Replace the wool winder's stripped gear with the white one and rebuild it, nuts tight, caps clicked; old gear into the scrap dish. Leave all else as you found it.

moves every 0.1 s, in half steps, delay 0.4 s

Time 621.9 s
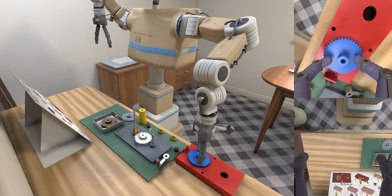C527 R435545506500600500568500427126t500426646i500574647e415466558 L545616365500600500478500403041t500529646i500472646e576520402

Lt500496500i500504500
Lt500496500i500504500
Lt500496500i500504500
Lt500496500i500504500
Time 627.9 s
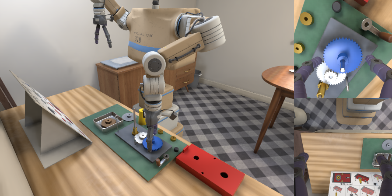C527 R435545506500600500568500427126t500426646i500574647e415466558 L503615384500600500478500403105t500562647i500440648e548519400

hold
hold
hold
L501490503
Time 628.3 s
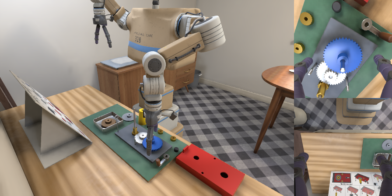C527 R435545506500600500568500427126t500426646i500574647e415466558 L503615384500600500478500403118t500568646i500433647e548519400

L501478503
L511468497500504500500
L533468488500512500500
L558474474500518500500
L576486464500524500500
L586494459500528500500e553490502
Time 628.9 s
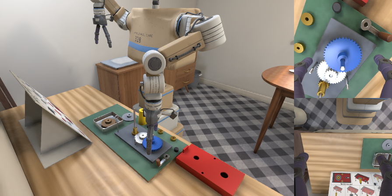C527 R435545506500600500568500427126t500426646i500574647e415466558 L504613384500600500477500403118t500568646i500433647e550517400

L590500456500530500500e549494504
L589502458498530499500e549510504
L589504458498530499500
L589506458498528499500
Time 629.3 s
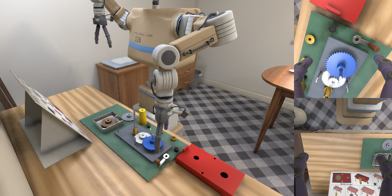C527 R435545506500600500569500427126t500426646i500574647e415466558 L517609377500600500463500407118t500568646i500433647e562514400

L586508459498528499500e528516503
L576508464498526499500e518520504
L561510474498520499500e511520502
L538506483498512499500
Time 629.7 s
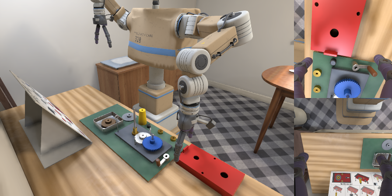C527 R435545506500600500568500427126t500426646i500574647e415466558 L536610366499600501443500418118t500568646i500433647e572516401

L518500494498506499500
hold
L498496503
hold
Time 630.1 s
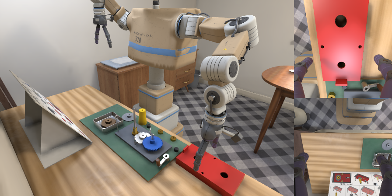C527 R435545506500600500568500427126t500426646i500574647e415466558 L551613359500600500430500428118t500568646i500433647e576520402

hold
L500510504
L500526504
L501538503
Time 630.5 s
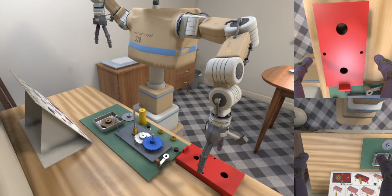C527 R435545506500600500568500427126t500426646i500574647e415466558 L552613358500600500429500430118t500568646i500433647e576520402

L501540503
L500534504500500500500
L501520503
L501508503
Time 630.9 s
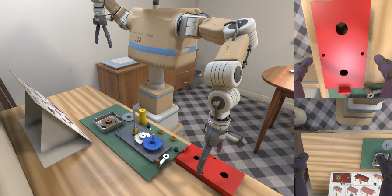C527 R435545506500600500568500427126t500426646i500574647e415466558 L552617358500600500429500430118t500568646i500433647e574522401

hold
hold
hold
hold
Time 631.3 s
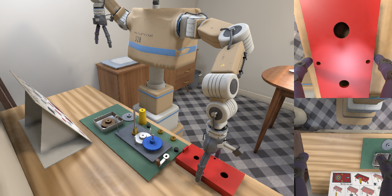C527 R435545506500600500568500427126t500426646i500574647e415466558 L552625358500600500429501430118t500568646i500433647e572525401

Lt500493500i500505500
hold
Li500505500
Li500505500
Li500505500
Lt500498500i500505500
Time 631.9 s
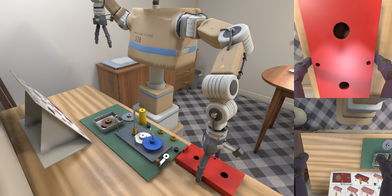C527 R435545506500600500568500427126t500426646i500574647e415466558 L552625358500600500429500430109t500562646i500437647e572525401

Lt500501500i500501500
Lt500493501i500512501
Lt500485502i500524501
Lt500479501i500532500
hold
Lt500477500i500532498
Lt500478500
hold
Li500533499
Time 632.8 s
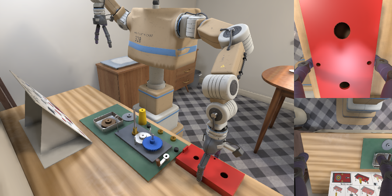C527 R435545506500600500568500427126t500426646i500574647e415466558 L552625358500600500429500430100t500559646i500443647e572525401

hold
L500488504
L497476505
L480450514
L463428527
L448422536
L435426542
L428430545
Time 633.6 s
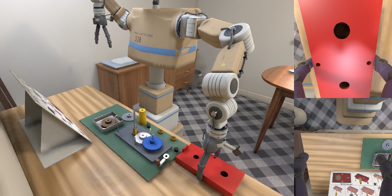C527 R435545506500600500568500427126t500426646i500574647e415466558 L552621359500600500429500430100t500559646i500443647e574523401

L427434547e470464496
L425436550e458458496
L423436549e450452498
L423442549e448450501
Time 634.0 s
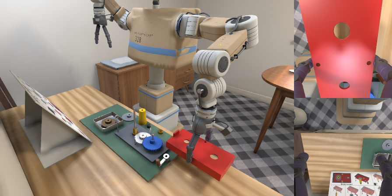C527 R435545506500600500568500427126t500426646i500574647e415466558 L539606366500600499429499430100t500559646i500443647e574516401

L422444551e440454503
L419446552e435454507
L417450552502500501500e430454511
L417460552e429466513
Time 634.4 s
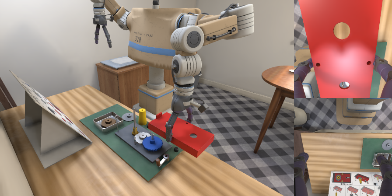C527 R435545506500600500568500427126t500426646i500574647e415466558 L523593376500600499429500430100t500559646i500443647e566506401

L422472551
L440494541
L464512525
L486512512
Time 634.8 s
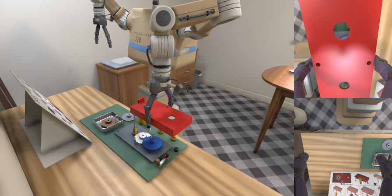C527 R435545506500600500568500427126t500426646i500574647e415466558 L505582387500600500429500429100t500559646i500443647e552497404

L497502505
hold
hold
L501510503
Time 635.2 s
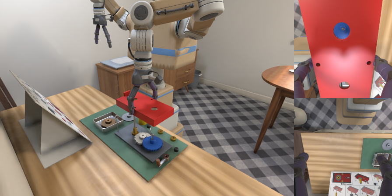C527 R435545506500600500569500427126t500426646i500574647e416466558 L494583394500600500429500429100t500559646i500443647e544497405

L501526503
L501544503
L501558503
L501568503
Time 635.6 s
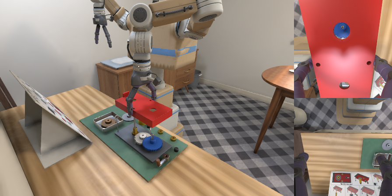C527 R435545506500600500568500427126t500426646i500574647e415466558 L494583394500600500429500430100t500559646i500443647e544498404

L501570503
L502572504
L502564504
L501550503
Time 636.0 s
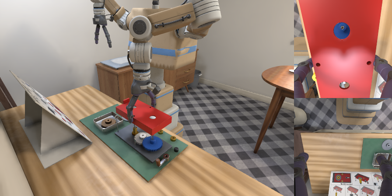C527 R435545506500600500568500427126t500426646i500574647e415466558 L494595394500600501429501429100t500559646i500443647e542505403

L501534503
L501516503
hold
hold
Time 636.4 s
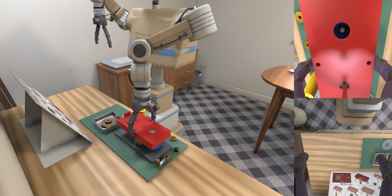C527 R435545506500600500568500427126t500426646i500574647e415466558 L494611394500600501429501429100t500559646i500443647e540514402

hold
hold
L502498501498498499500
L502504501e490498501
